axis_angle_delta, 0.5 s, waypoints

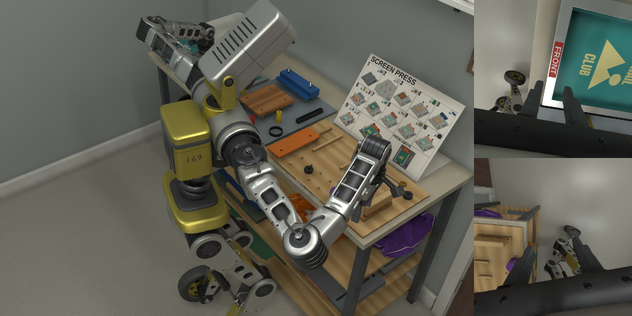R 299 -389 1056, 0 0 -100, -83 -56 0, 60. L 182 623 885, 0 -1 -100, 97 23 0, 32. Base. Camera -311 -1139 2051, 25 71 -66, 94 -34 -1

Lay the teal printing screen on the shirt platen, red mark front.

right position: 0.0 0.0 0.0
left position: -0.2 0.3 -7.0; rotation: 0.23 -0.12 0.97 2.1
base: 0.0 0.0 0.0
